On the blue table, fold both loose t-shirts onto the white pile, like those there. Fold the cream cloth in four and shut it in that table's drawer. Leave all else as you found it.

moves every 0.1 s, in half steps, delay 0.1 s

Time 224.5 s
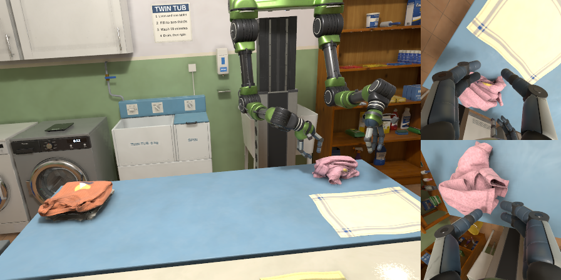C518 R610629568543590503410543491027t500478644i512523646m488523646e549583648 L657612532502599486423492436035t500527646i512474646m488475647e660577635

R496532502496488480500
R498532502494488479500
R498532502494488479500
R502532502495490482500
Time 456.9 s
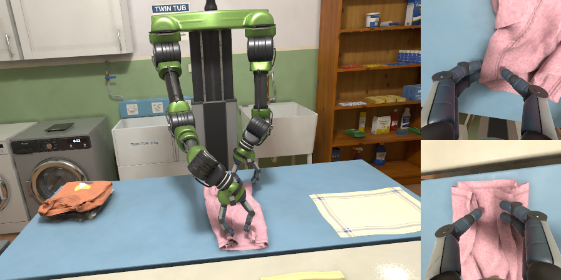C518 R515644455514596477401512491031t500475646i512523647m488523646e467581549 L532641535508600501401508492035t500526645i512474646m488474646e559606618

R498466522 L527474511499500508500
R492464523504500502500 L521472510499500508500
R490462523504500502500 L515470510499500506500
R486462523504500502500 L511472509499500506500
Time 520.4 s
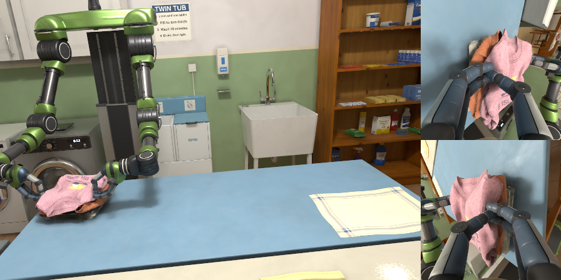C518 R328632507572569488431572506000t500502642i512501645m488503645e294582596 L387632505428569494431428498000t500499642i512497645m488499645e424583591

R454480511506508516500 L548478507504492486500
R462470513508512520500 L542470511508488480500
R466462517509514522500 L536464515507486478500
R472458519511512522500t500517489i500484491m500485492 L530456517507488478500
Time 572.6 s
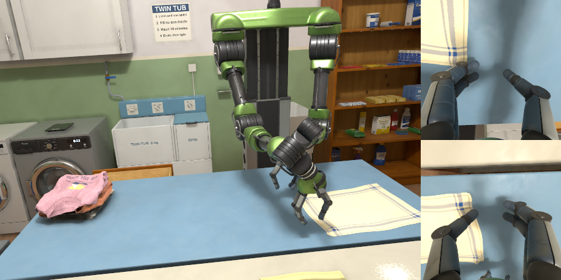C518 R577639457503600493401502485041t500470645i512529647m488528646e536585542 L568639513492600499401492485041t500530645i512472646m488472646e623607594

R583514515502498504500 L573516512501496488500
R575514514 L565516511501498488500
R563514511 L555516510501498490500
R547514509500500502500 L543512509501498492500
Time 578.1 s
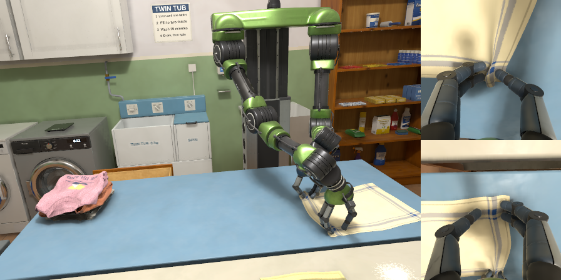C518 R595650458500600495401499485031t500476646i512524647m488524646e546578538 L588651514500600500401500485001t500507639i512489642m488489642e627608599

R505506507t500505500i500495500 L506500503t500489496i500511497m500511497
R505506507t500505500i500495500m500496500 L508502503i500512496m500511496
Rt500505500i500495500m500496500 L508504503t500487495m500512496
R504506504t500505500i500495500m500496500 L508506503t500486494i500513495
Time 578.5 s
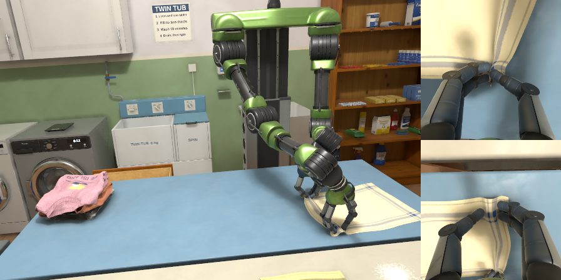C518 R596650459500600495401500485020t500482645i512518647m488519646e547578538 L589651514500600500401500484000t500507640i512491643m488492643e628608600

R504506504t500505500i500495500m500496500 L508506503m500513495
R506508505t500504500i500495500m500496501 Lt500485493i500514494
R506508505t500504500i500495500 L508508505m500513494
R506508505t500504501i500495500m500496501 L508506505
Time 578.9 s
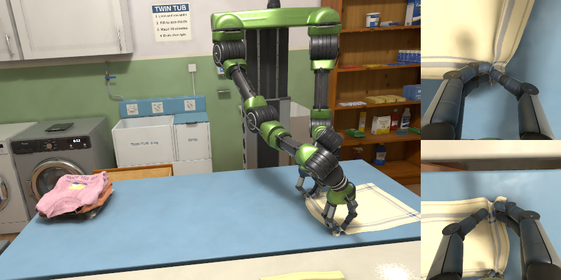C518 R597650459500600495401500485009t500487645i512513647m488515646e548577538 L589651514500600500401500485000t500506640i512491644m488492643e628608600

R506508505t500504501i500495500m500496501 L510506505m500514494
Rt500505500i500495500m500496500
R502508504t500506500i500494500m500495500 L506508503i500515493
Rt500504500i500494500m500499500
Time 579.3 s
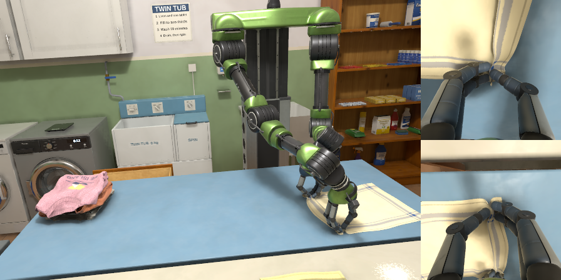C518 R598650459500600495401499485002t500491646i512508647m488512647e548577537 L590651514500600500401500485000t500506640i512491644m488492644e628608600

Rt500500499i500493499 L504506502
Rt500506497i500494497m500495498
Rt500517492i500487494m500487495
Rt500526485i500481489m500480491
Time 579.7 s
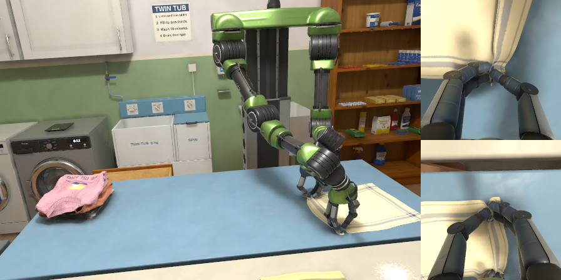C518 R598650459500600495401499485000t500492646i512505647m488512646e548577537 L591651514500600500401500485000t500506640i512491644m488492644e628608600

Rt500528483i500479488m500479490
Rt500526484
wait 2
R499502506 L502502502
R499496506 L502498502
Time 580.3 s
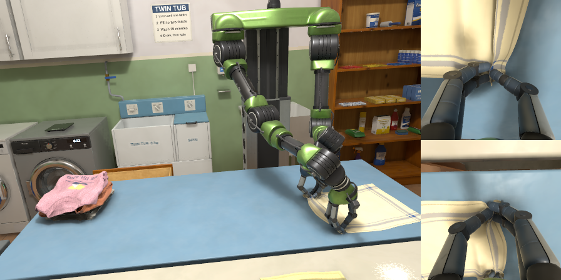C518 R598651459500600495401500485000t500495644i512504646m488507645e548577538 L591651514500600500401500485000t500506640i512491644m488492644e628608600

R499490506 L502490502
R499482506 L500484500t500484492
R499476506 L500478500
R497472506 L498474500i500516493
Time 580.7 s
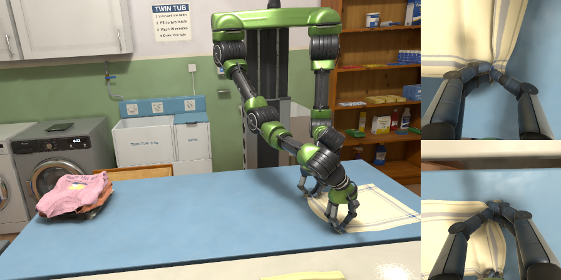C518 R598649459500600495401499485000t500496644i512504646m488507645e548578539 L591650514500600500401500484000t500506641i512491644m488492644e628608600

R497472508 L498474500m500515493
R497474506 L498474498
R499478506 L500478498
R500480504 L500480498500500498500t500484491
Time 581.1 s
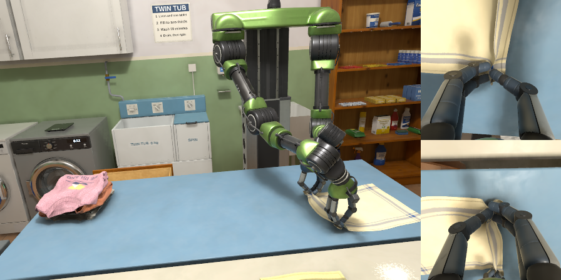C518 R598645460500600495401499485000t500496644i512504646m488507645e547580540 L591646514500600500401500485000t500506641i512491645m488492644e628608599

R500484504 L500486500
L500488500
R500492504
hold
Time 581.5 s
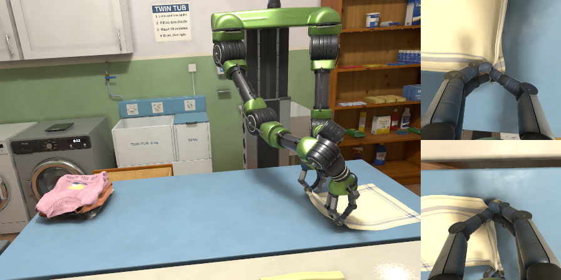C518 R598643460500600495401499485000t500496644i512504646m488507645e547580540 L591644513501600500401501485000t500506641i512491644m488492644e627608598

hold
hold
R490500501500500498500 L490498501500500502500
R480500500500500496500 L480498500500500504500
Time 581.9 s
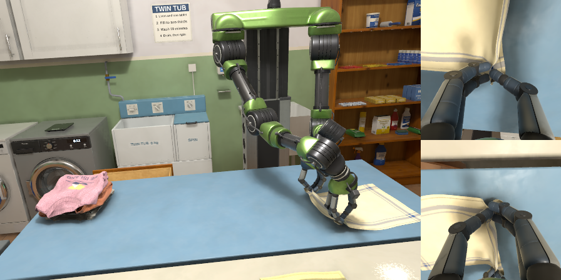C518 R598643460500600495401500485000t500496644i512504646m488507645e547580541 L591643513500600500401501485000t500506641i512491645m488492644e627608598

R464500500 L466500498499500506500
R452502499501500494500 L454500497499500508500
R444502498501500494500 L446500498499500510500
R442502498501500492500 L444500498499500510500
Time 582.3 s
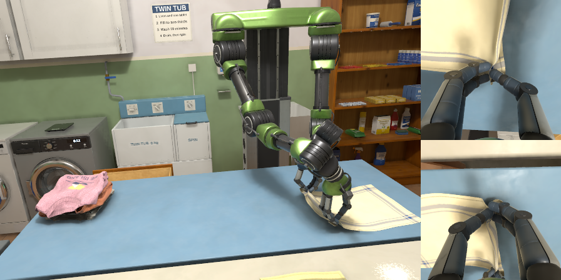C518 R590643460504600495401503485000t500496644i512504646m488507645e543583541 L583643513496600500401496484000t500506641i512491644m488492644e626608597

R440500497501500492500 L444498496499500510500
R440502497 L442498496499500512500
R440500497499500494500 L444498496499500512500
R440500497499500494500 L444500498499502512500
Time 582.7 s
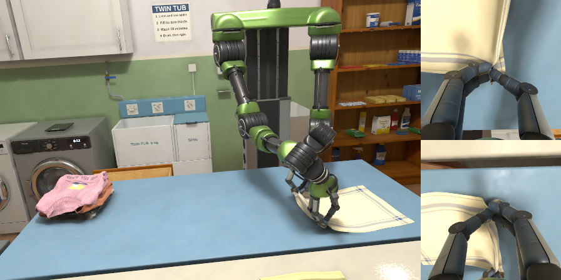C518 R582644459507600496401506485000t500496644i512504646m488507645e538585543 L575643512491600500402491485000t500506641i512491644m488492644e625607595

R442500498501498494500 L444500498499502510500
R442498498501500494500 L442500498499500510500
R442498498501500494500 L442498496499500510500
R442498498 L444498496499500508500
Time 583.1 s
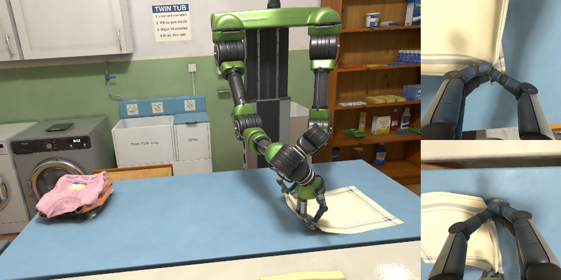C518 R573644458511599496402510484000t500496644i512504646m488507645e533587543 L566643511486599499402486485000t500506641i512491644m488492644e623607593

R442498498500500496500 L444498498499500508500
R442498498 L444498498
R442498498500500498500 L442498498499500506500
R442498498 L442496498499500506500
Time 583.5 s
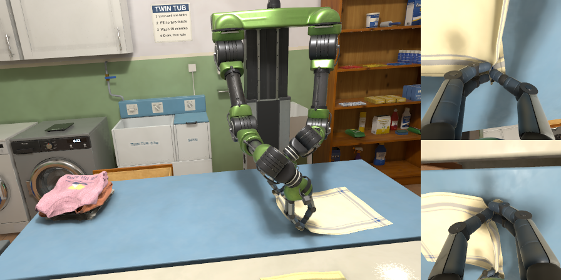C518 R563644458513599496402512484000t500496644i512504646m488507645e528587543 L557643510482598499403482485000t500506641i512491644m488492644e620606590

R442498498500500498500 L444496498499500506500
R442496498500500498500 L444494498499500508500
R444494498500500496500 L444494498499500510500
R448490496500500496500 L448490498499500510500
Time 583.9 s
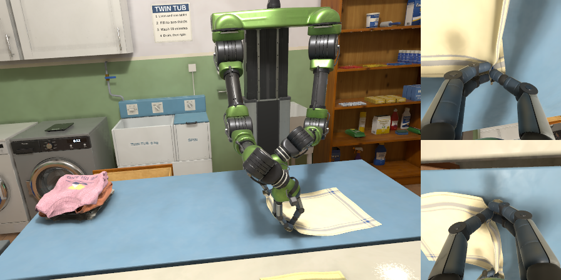C518 R554643457514599496402513484000t500496644i512504646m488507645e524588543 L547643509479598499403479485000t500506641i512491644m488492644e617605588

R466476498500500498500 L466476500
R486460500500500502500 L488460501
R504448502499500506500 L504450502
R514444504 L514446504
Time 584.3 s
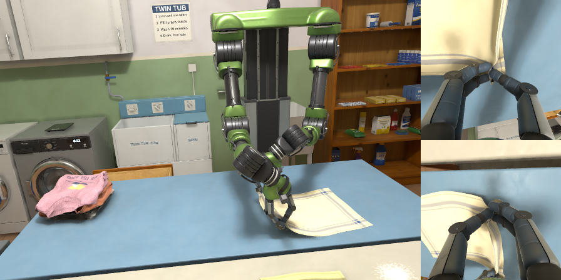C518 R550639456514599496402513484000t500496644i512504646m488507645e523587543 L543638509476597499404476485000t500506641i512491644m488492644e616604587

R518442504499500506500 L520444504500500502500
R522444504499500506500 L522444502
R528448505499500506500 L528448503
R534452506 L534454506
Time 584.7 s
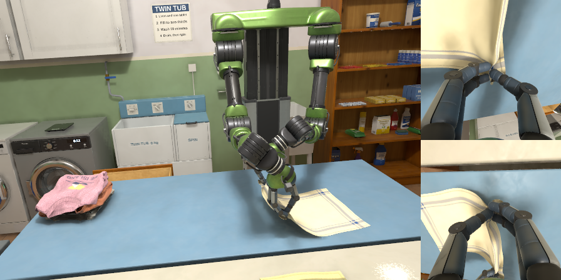C518 R553630457511599495402510484000t500496644i512504646m488507645e524587542 L546629509475597499404475485000t500506641i512491644m488492644e617604586

R542458507498500504500 L540458506
R545462509498500504500 L545464509
R549466509498500504500 L549468509
R551470512 L551472510
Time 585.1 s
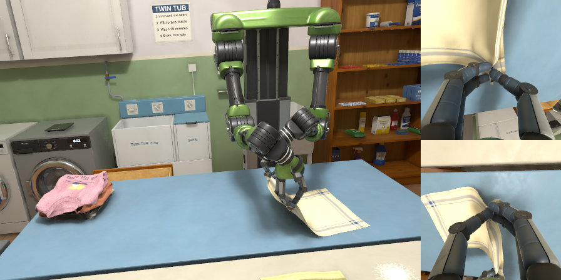C518 R559624458509599494402508484000t500496644i512504646m488507645e528587542 L553623510475597499404475485000t500506641i512491644m488492644e619605587

R553474510498500504500 L553476510
R555478510 L553480510
R549484509 L549486509
R543488509 L541488509
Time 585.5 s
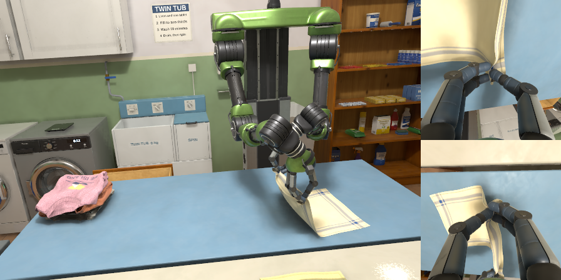C518 R568620459507600494401506484000t500496644i512504646m488507645e532586543 L561620511475597499404475485000t500506641i512491644m488492644e621605589

R531492507500500502500 L531492507
R523494507 L524494505
L516498504
hold
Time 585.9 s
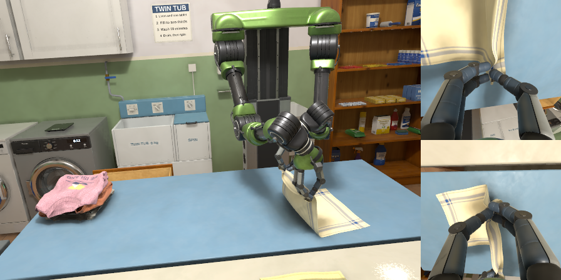C518 R572619460506600494401505484000t500496644i512504646m488507645e534586543 L566619512475597499404475485000t500506641i512491644m488492644e623606590

R504498502
hold
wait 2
R508498505498500502500 L506500505
R517500508 L513500509
